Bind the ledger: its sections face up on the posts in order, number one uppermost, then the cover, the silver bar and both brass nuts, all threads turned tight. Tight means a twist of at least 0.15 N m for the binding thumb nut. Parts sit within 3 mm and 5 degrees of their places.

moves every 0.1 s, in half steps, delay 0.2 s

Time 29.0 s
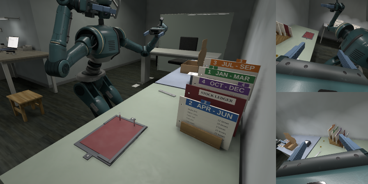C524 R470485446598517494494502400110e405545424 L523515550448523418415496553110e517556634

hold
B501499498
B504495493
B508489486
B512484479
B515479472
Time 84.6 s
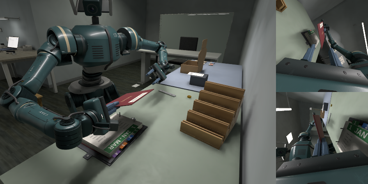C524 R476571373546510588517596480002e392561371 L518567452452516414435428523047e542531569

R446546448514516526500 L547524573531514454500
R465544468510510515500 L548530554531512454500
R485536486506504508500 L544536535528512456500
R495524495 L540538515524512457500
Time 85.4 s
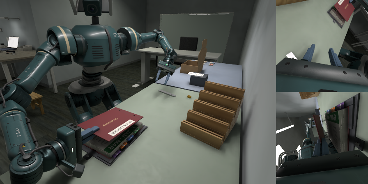C524 R463585361553512584493599491002e388561371 L535580469467570437406471517047e538516574

L514542454495496472500
L512540449491492473500
L509536442488488476500
L508530438487484478500
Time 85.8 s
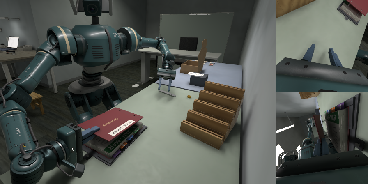C524 R463585361553512584493599490002e388561371 L539591459487575435401495515047e543535568

L510522441489476480500
L509514442490468485500
L513506452494460492500
L518500470502454499500
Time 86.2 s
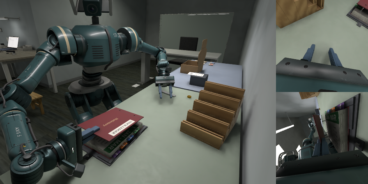C524 R463585361553512584493599490002e388561371 L541596446508569429400510498047e542554560

L525498492509450506500
L529498516515450514500
L530500543521454520500
L529500570526458526500
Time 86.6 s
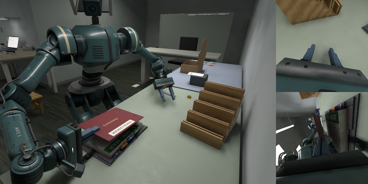C524 R463585361553512584493599490002e388561371 L545596443528572437406508467047e540566552

L525498592526464528500
L517496608524472527500
L506494609520480524500e504406576
L493490602518486517500
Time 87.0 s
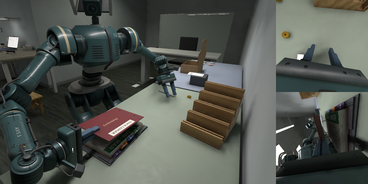C524 R463585361553512584493599490002e388561371 L550595459528587460419500441047e541563553

L482488588517492513500
L478488575514494508500
L481490557511496505500
L485492540507498504500
